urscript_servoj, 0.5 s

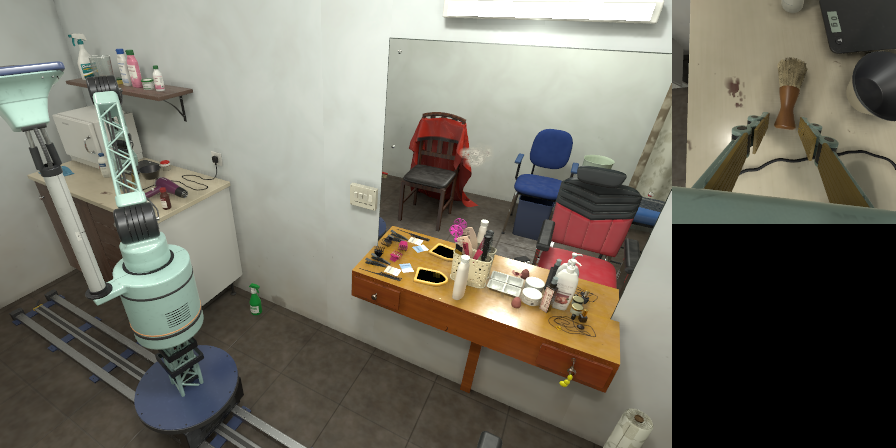R joints 19 48 91 20 20 -35, 973 -286 939, 39 -1 -92, -3 -100 0, 60. Torso joints 148. Base. Camera -1443 429 1957, 59 -62 -51, -72 -69 -1
servoj([0.3348, 0.8420, 1.5826, 0.3500, 0.3490, -0.6084])
rq_move(169)
set_torso([0.148])
set_base([0.000, 0.000, 0.0000])

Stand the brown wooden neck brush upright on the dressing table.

servoj([0.2963, 0.9755, 1.1915, 0.0232, 0.8916, -0.2729])
set_base([0.000, 0.000, -0.0001])
